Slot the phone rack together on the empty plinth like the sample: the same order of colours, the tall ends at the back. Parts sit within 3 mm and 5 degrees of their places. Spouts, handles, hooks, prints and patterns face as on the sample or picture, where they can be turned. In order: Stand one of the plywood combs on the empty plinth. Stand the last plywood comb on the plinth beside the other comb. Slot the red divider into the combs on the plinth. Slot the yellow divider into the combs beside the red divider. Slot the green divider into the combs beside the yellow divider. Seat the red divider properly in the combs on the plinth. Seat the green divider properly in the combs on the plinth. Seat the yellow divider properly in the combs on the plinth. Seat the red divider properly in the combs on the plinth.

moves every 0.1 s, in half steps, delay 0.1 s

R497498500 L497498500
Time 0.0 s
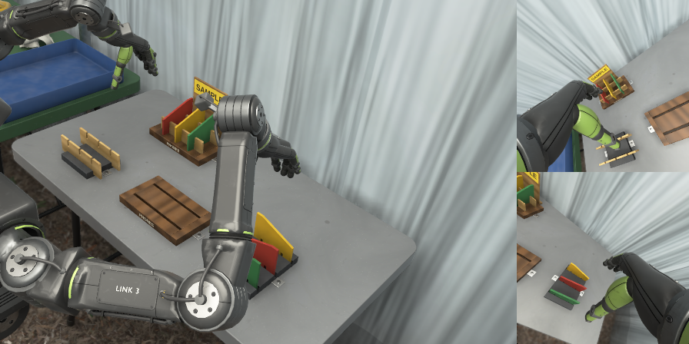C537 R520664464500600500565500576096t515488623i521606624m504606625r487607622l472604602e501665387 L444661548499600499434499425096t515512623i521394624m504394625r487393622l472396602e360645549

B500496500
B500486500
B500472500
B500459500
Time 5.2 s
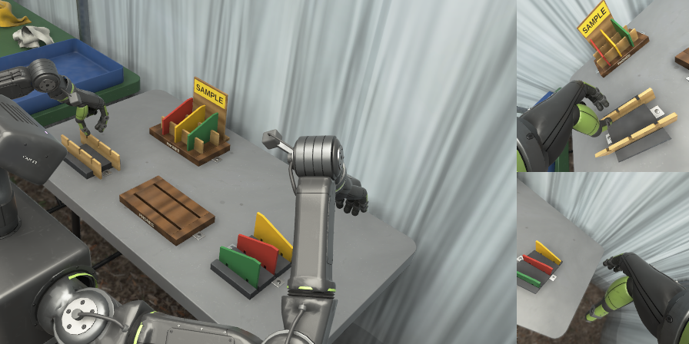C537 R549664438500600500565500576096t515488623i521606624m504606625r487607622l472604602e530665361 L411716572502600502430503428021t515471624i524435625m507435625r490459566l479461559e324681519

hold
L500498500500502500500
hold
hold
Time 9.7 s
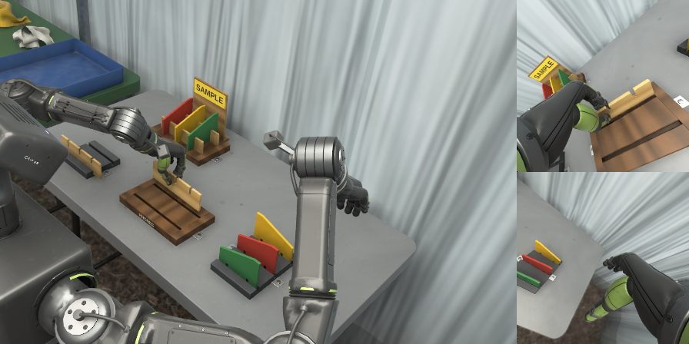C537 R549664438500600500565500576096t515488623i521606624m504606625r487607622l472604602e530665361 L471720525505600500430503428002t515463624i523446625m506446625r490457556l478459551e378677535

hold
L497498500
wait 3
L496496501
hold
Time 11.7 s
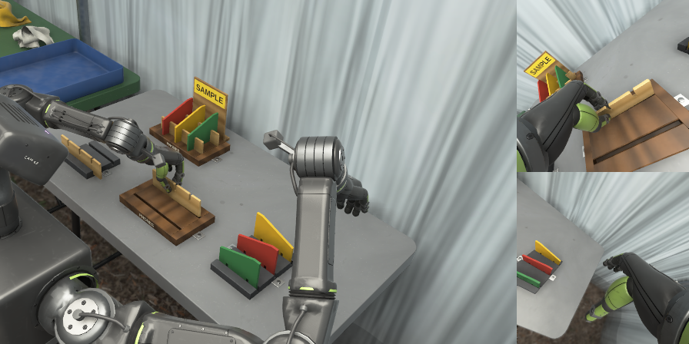C537 R549664438500600500565500576096t515488623i521606624m504606625r487607622l472604602e530665361 L470724525510600501431507428002t515463624i523446625m506446625r490457556l478459551e376680535

L499502498502500503500
hold
Lt500490497m500503499
hold
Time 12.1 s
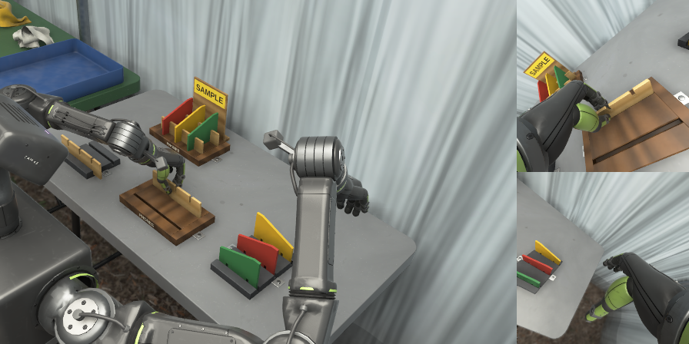C537 R549664438500600500565500576096t515488623i521606624m504606625r487607622l472604602e530665361 L470725525508600502431507428002t515463624i523446625m506446625r490457556l478459551e377680535

hold
L497502500
L498506501
L500508500
L499506498501500502500t500493498i499505498m500503499
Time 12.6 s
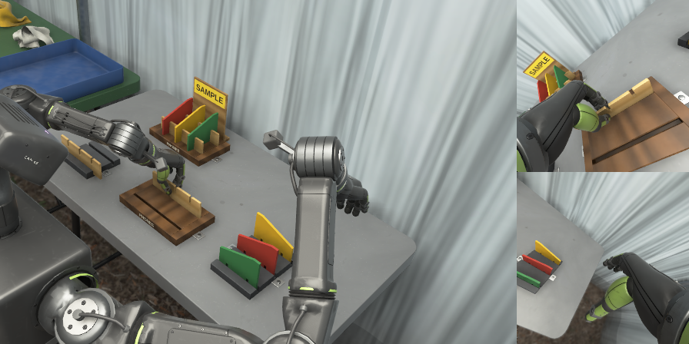C537 R549664438500600500565500576096t515488623i521606624m504606625r487607622l472604602e530665361 L470726525508600502431507428002t515463624i523446625m506446625r490457556l478459551e377681535

Lt500497499i500502499m500501499
Lt500501500i500499500m500499500
Lt500503500i500497500m500497500
Lt500505500i500495500m500495500
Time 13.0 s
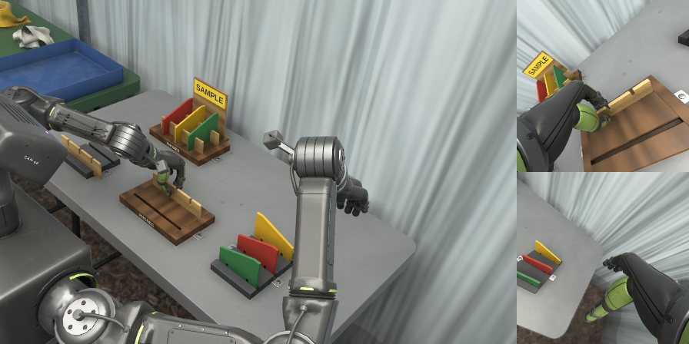C537 R549664438500600500565500576096t515488623i521606624m504606625r487607622l472604602e530665361 L471727525507600502431506428004t515464624i524445626m506445625r490457556l478459551e377681535

Lt500509500i500489500m500490500r500502504l500500503
Lt500506500i500491500l500501503
Li500495500r500502507l501502506
Lr500501504l500501504
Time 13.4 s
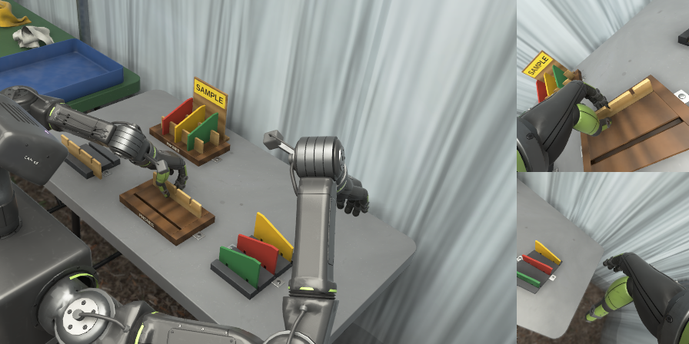C537 R549664438500600500565500576096t515488623i521606624m504606625r487607622l472604602e530665361 L471727525507600502431506428022t515472624i523435625m506435625r490459559l478459554e377681535

Lr500500504l500500503
Lr500500502l500500502
Lr500500502
Lr500500502
Ll501500501
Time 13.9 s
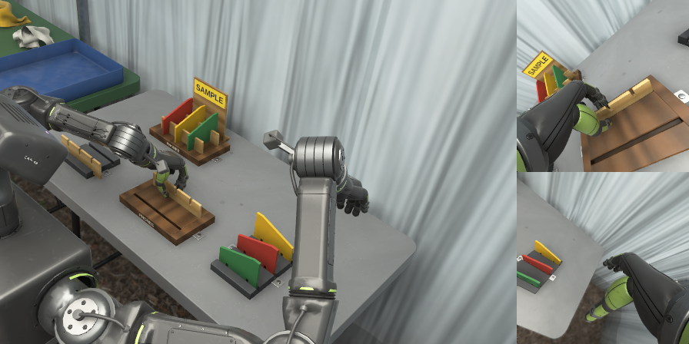C537 R549664438500600500565500576096t515488623i521606624m504606625r487607622l472604602e530665361 L471727525507600502431506428023t515472624i523435625m506434625r490459566l479461559e377681535

Lr500501501
hold
L497490500
L497478500
L498458501e503472498
L497442502
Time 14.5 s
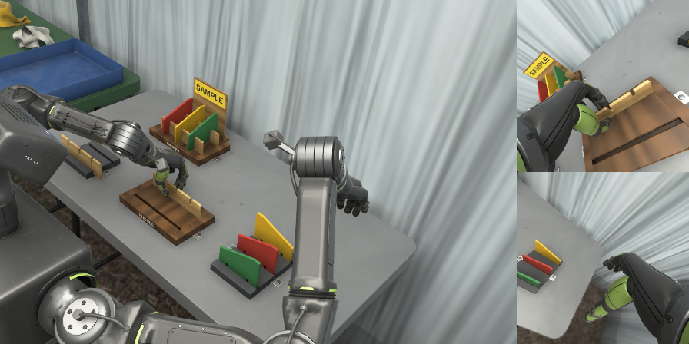C537 R549664438500600500565500576096t515488623i521606624m504606625r487607622l472604602e530665361 L470724525507600502431506428023t515472624i523435625m506434625r490460566l479461559e377678535

L481432508
L461434518
L436452530498500501500
L417476541
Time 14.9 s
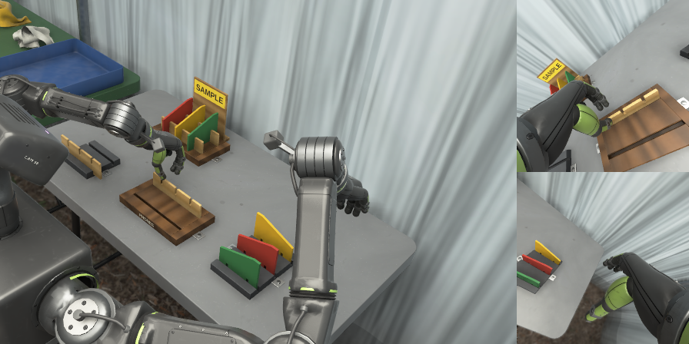C537 R549664438500600500565500576096t515488623i521606624m504606625r487607622l472604602e530665361 L465711528507600502431506428023t515472624i523435625m506434625r490460566l479461559e369673535

L409492544500500503500
L407500546e403508480
L407500546e400508473
L407500546501500502500
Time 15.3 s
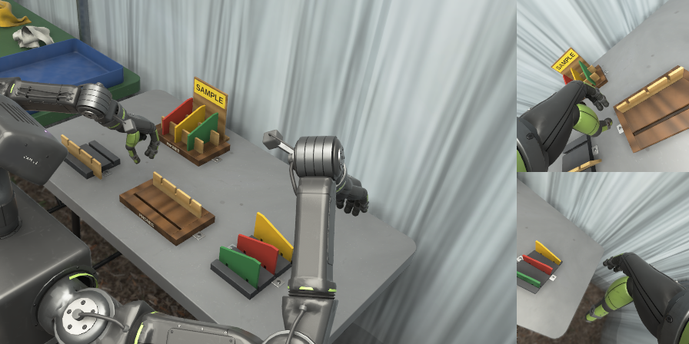C537 R549664438500600500565500576096t515488623i521606624m504606625r487607622l472604602e530665361 L446709538505600502431505428023t515472624i523435625m506434625r490460566l479461559e347675531

L407502546
L407502546500502503500
L407502546
L409502547500500503500
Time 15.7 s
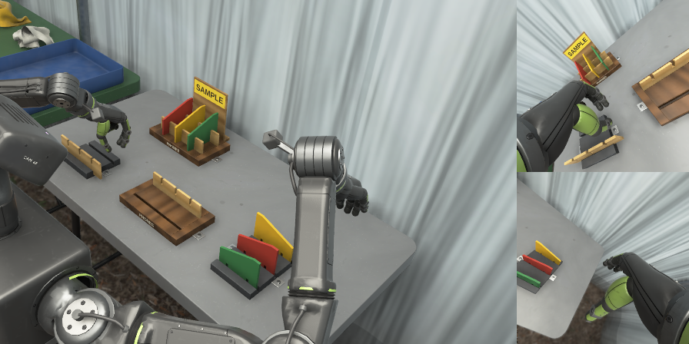C537 R549664438500600500565500576096t515488623i521606624m504606625r487607622l472604602e530665361 L426710549504600502430504429023t515472624i523435625m506434625r490460566l479461559e329679522

L410504546
L415508543501500502500
L431516534
L450524526
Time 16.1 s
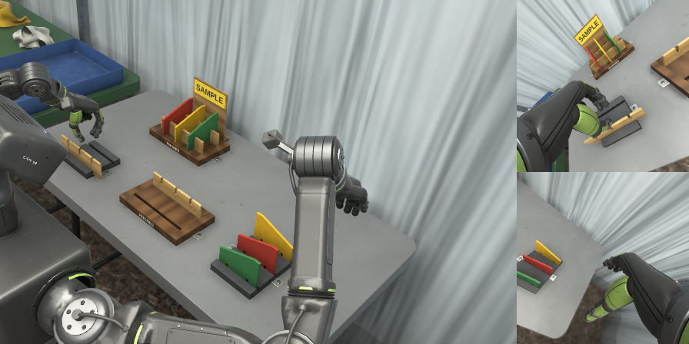C537 R549664438500600500565500576096t515488623i521606624m504606625r487607622l472604602e530665361 L407711559503600502430504429023t515472624i523435625m506434625r490460566l479461559e317681512

L470526514500500503500
L487520506
L497510502
hold
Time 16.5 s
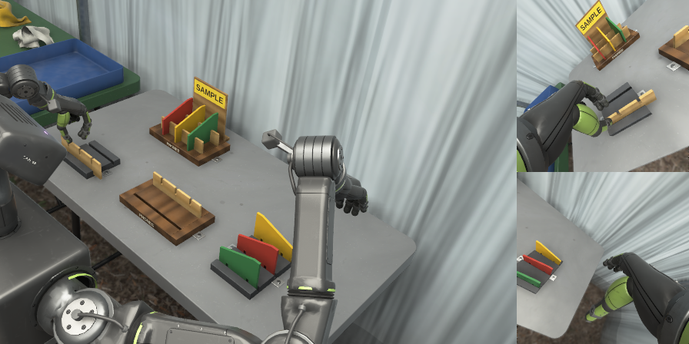C537 R549664438500600500565500576096t515488623i521606624m504606625r487607622l472604602e530665361 L401716561503600502430503429023t515472624i523435625m506434625r490460566l479461559e315682510

hold
L502498499
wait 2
L502498499
L503498498
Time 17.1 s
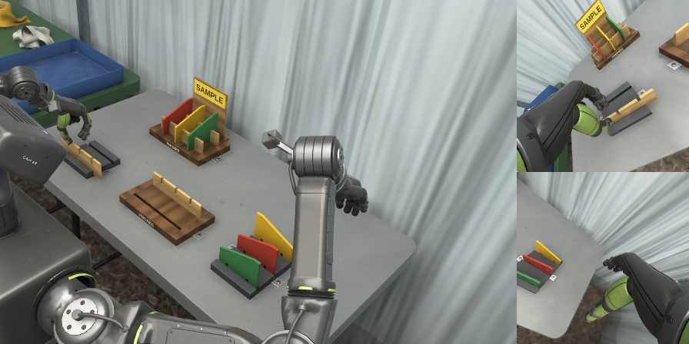C537 R549664438500600500565500576096t515488623i521606624m504606625r487607622l472604602e530665361 L401716561502600502430503428023t515472624i523435625m506434625r490460566l479461559e315682510

hold
hold
hold
L500510500
L500522500
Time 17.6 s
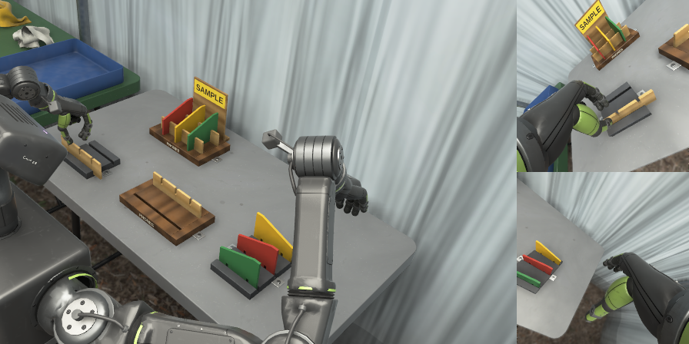C537 R549664438500600500565500576096t515488623i521606624m504606625r487607622l472604602e530665361 L402717561502600502430503429023t515472624i523435625m506434625r490460566l479461559e315682510

L500536500
L500544500t500496500i500504500m500504500
L500538500t501496499i500502499m500502499r500500499
L500526500502502499500t500496500i500503500m500503500r499500500
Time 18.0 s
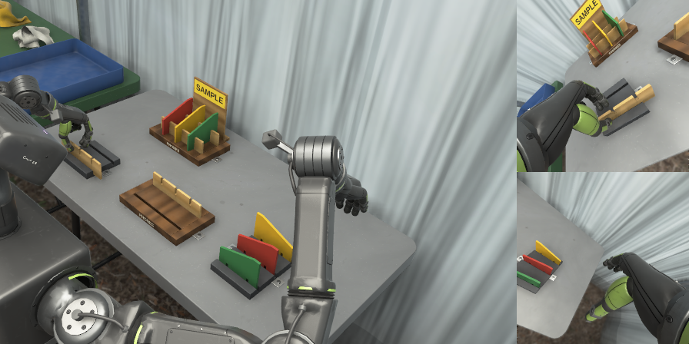C537 R549664438500600500565500576096t515488623i521606624m504606625r487607622l472604602e530665361 L402725561502600502430503428019t515470624i524436625m506436625r490460566l479461559e314682509

L500512500t500498500m500501500
L499504498500500500500m500501501
Lt500497499i500502499m500502499
Lt500497500i500505500m500504500
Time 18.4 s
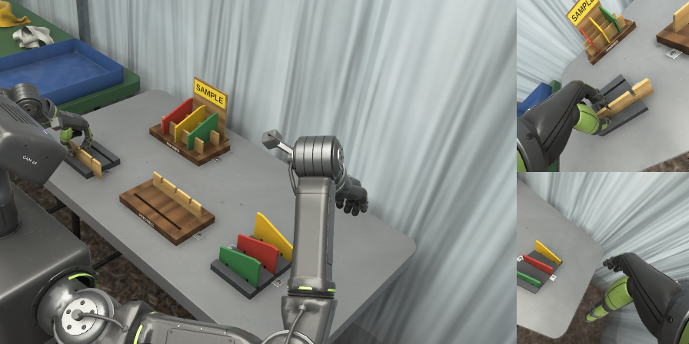C537 R549664438500600500565500576096t515488623i521606624m504606625r487607622l472604602e530665361 L402728561503600502430504429014t515468624i523438625m506438625r490460566l479461559e314682509

L500498500m500505500r501500500
Lt500498501i500504501
Lt500497500i500505500m500505500
Lt500496500i500506500m500505500
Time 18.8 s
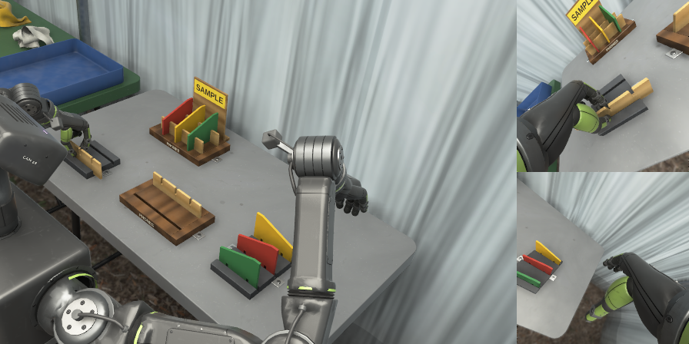C537 R549664438500600500565500576096t515488623i521606624m504606625r487607622l472604602e530665361 L402728561503600502430503429006t515465624i524443626m506443625r490460566l479460559e314682509

Lm500505500
Li500503499m500500499
Lt501492497i499504498m500501498r500500499l500500499
Lt501488496i498505498m499503498r500500497l500500497
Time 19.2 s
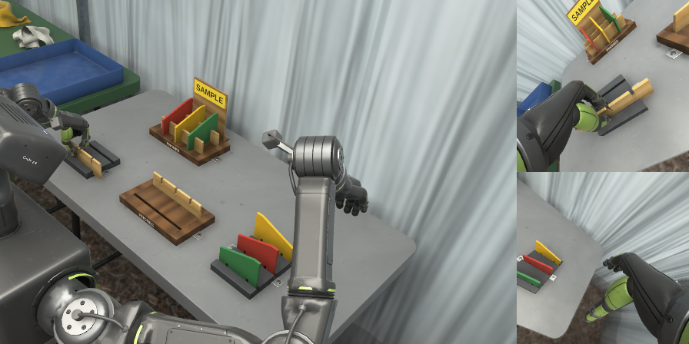C537 R549664438500600500565500576096t515488623i521606624m504606625r487607622l472604602e530665361 L402728561503600502430504429003t515464625i524446626m507446625r491460566l479460559e314682509

Lt501488495i498506497m499504498
Lt501488496i498507497m500505498r500500497l501500498
L500488500m500505498r500500497l501499498
L502476499l501499498
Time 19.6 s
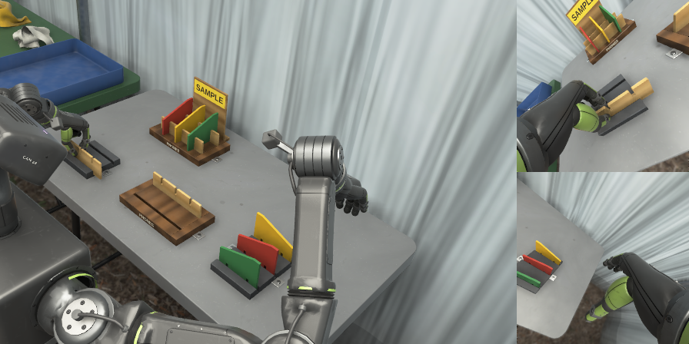C537 R549664438500600500565500576096t515488623i521606624m504606625r487607622l472604602e530665361 L402728561503600502430503429002t515463624i524446626m506446625r491460562l479460556e314682509

L505456497r499500497l500500498
L512442489l500500498
L535446470r500499497l500500498
L560460453
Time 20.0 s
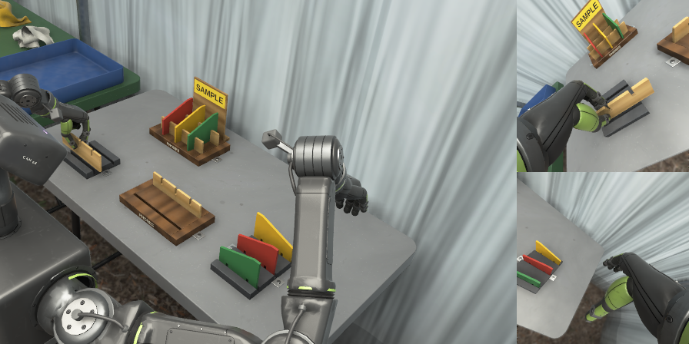C537 R549664438500600500565500576096t515488623i521606624m504606625r487607622l472604602e530665361 L404718560503600502430504429002t515463624i523446626m506446625r490460559l479460553e316682511

L575478443499500498500r500499498l500499498
Re500500500 L580492436e549488542
L580500434
L582500435499500498500r499499499
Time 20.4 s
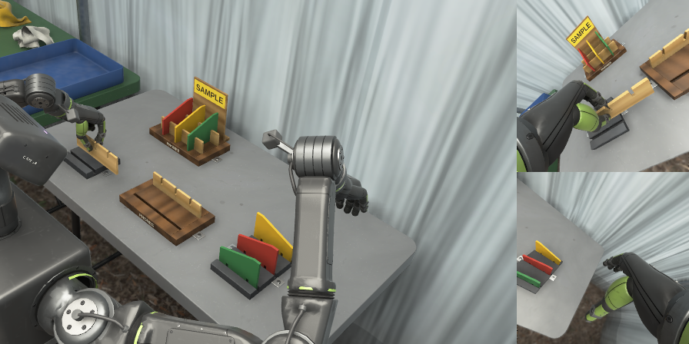C537 R549664438500600500565500576096t515488623i521606624m504606625r487607622l472604602e530665361 L420714547503600502430504429002t515463624i523446626m506446625r490459557l478459551e327679520

L580502434
L580500434497500500500
L583500434r500498499e596482543
L582500435499500498500e600478535
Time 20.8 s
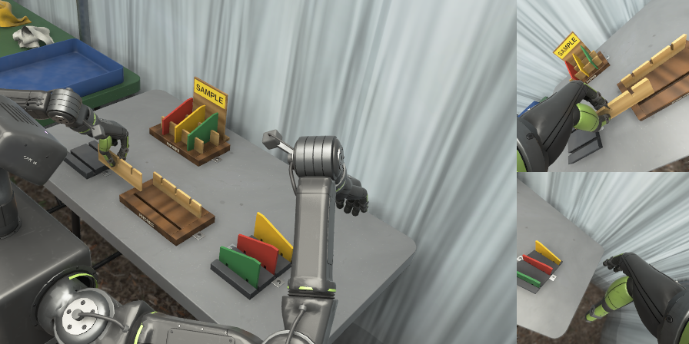C537 R549664438500600500565500576096t515488623i521606624m504606625r487607622l472604602e530665361 L438715532503600501430503429002t515463624i523446626m506446625r490458556l478459551e346677530

L579500435
L576504437499500498500
L564512448
L548520461499500498500
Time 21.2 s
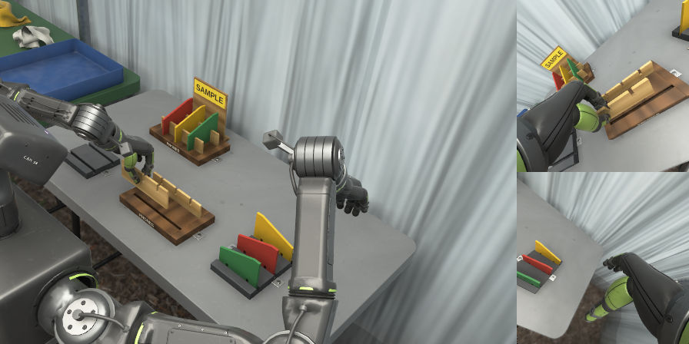C537 R549664438500600500565500576096t515488623i521606624m504606625r487607622l472604602e530665361 L455716518504600500430503429002t515463624i524446626m506446625r490457556l478459551e367675535

L527522476499500498500
L511520488
hold
L497502500
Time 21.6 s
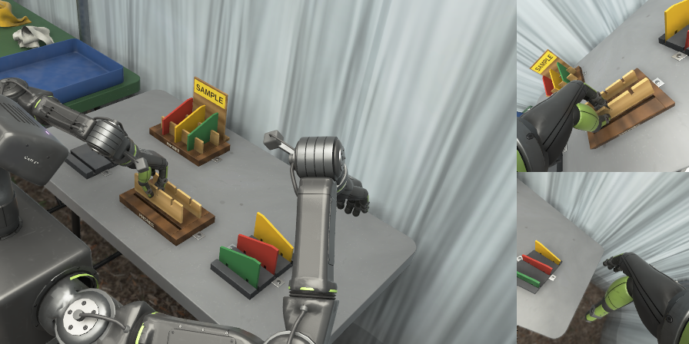C537 R549664438500600500565500576096t515488623i521606624m504606625r487607622l472604602e530665361 L461721514504600500430503429002t515463624i523446626m506446625r490457556l478459551e373677535

hold
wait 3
L496498501
hold
hold
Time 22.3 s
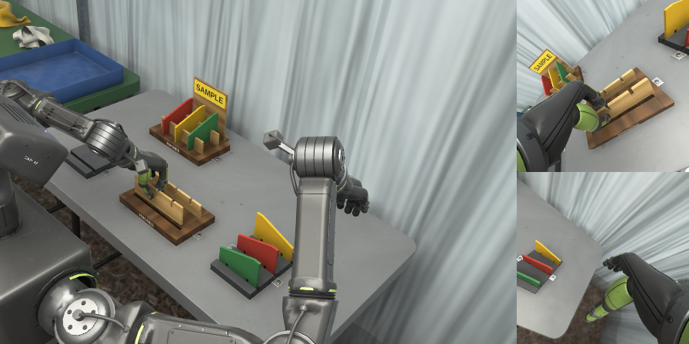C537 R549664438500600500565500576096t515488623i521606624m504606625r487607622l472604602e530665361 L460721514505600500430503429002t515463624i523446626m506446625r490457556l478459551e373677535

hold
L496500498502498499500
L496502498503498498500
L495506496505498497500
L495510496507498495500
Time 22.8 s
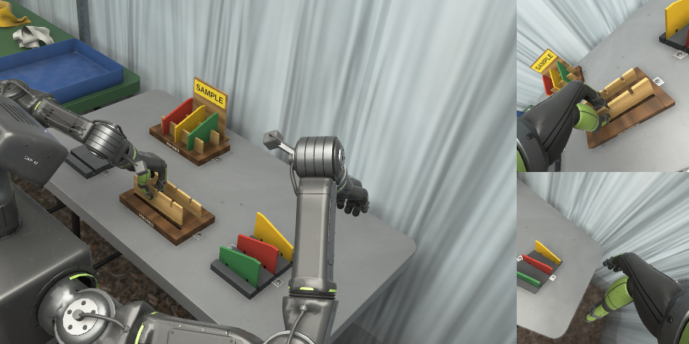C537 R549664438500600500565500576096t515488623i521606624m504606625r487607622l472604602e530665361 L460721514506600501431505428002t515463624i523446626m506446625r490457556l478459551e373677535

L496510498
L497510500
L496506501
L494502502
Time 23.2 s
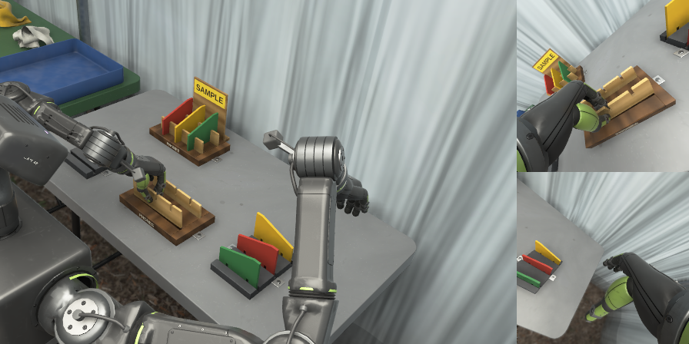C537 R549664438500600500565500576096t515488623i521606624m504606625r487607622l472604602e530665361 L460724513507600504431508428002t515463624i523446626m506446625r490457556l478459551e373679535

L496502501501500502500
L497502500502500503500
L499502498505500504500e510488500
L500502500e513494498
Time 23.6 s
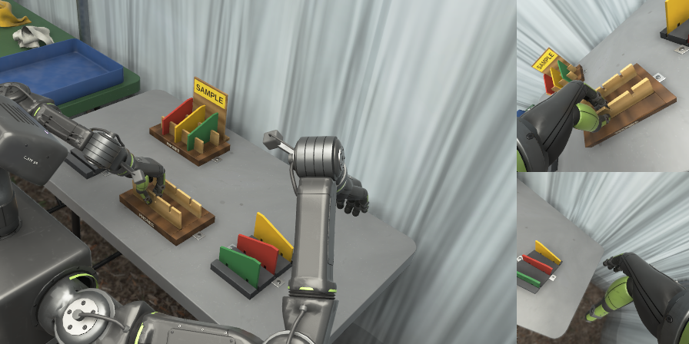C537 R549664438500600500565500576096t515488623i521606624m504606625r487607622l472604602e530665361 L459725514506600505431508428001t515463624i524446626m506446625r490457556l478459551e374678535

L499502498501500502500e509500499
hold
L497498500
hold
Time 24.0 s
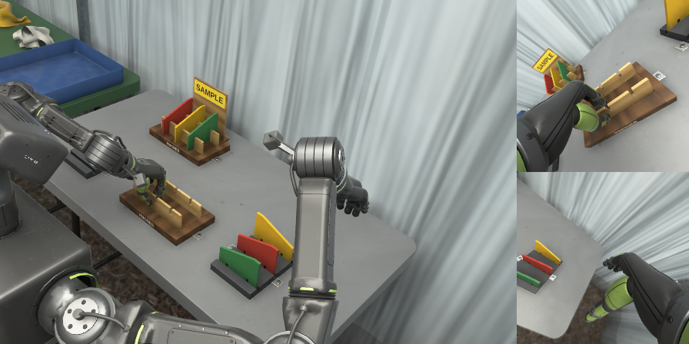C537 R549664438500600500565500576096t515488623i521606624m504606625r487607622l472604602e530665361 L460725513504600507431508428002t515463624i524446626m506446625r490457556l478459551e375678535

hold
L497502500
L500504500498500501500
L500506500
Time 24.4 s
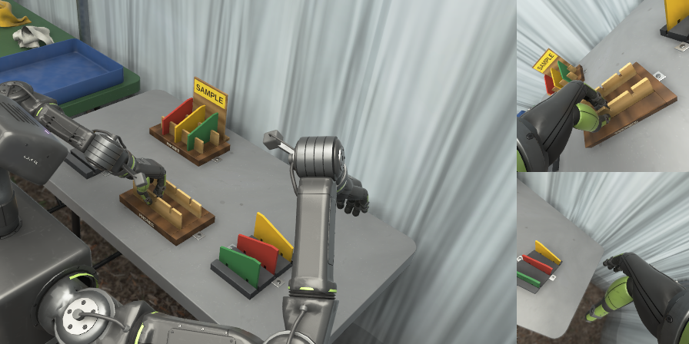C537 R549664438500600500565500576096t515488623i521606624m504606625r487607622l472604602e530665361 L460726513504600506431508428002t515463624i524446626m506446625r490457556l478459551e375678535

L497506500498500501500t501491497i499505498m500504498
Lt500497499i500502499m500501499
Lt500501500i500499500m500499500
L498498501t500503500i500497500m500497500
